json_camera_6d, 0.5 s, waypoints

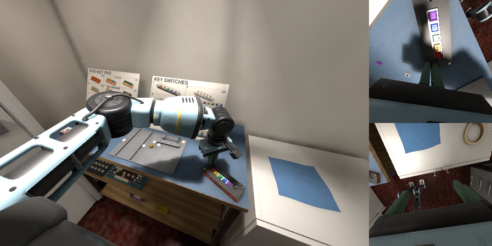R 454 167 224, 0 80 60, 95 19 -25, 110. L 114 159 515, 0 80 60, -95 20 -26, 5. Base. Camera 468, 0 -80 -60
{"right": {"position": [0.454, 0.167, 0.224], "rotation": [0.317, -0.567, 0.760, 0.948, 0.189, -0.254], "gripper": 0.110}, "left": {"position": [0.114, 0.159, 0.515], "rotation": [0.327, 0.565, -0.757, -0.945, 0.195, -0.262], "gripper": 0.005}, "base": [0.000, 0.000, 0.000]}

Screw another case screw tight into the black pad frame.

{"right": {"position": [0.454, 0.166, 0.225], "rotation": [0.317, -0.568, 0.759, 0.948, 0.189, -0.255], "gripper": 0.110}, "left": {"position": [0.114, 0.161, 0.516], "rotation": [-0.673, 0.443, -0.592, -0.739, -0.403, 0.539], "gripper": 0.000}, "base": [-0.001, 0.000, 0.000]}
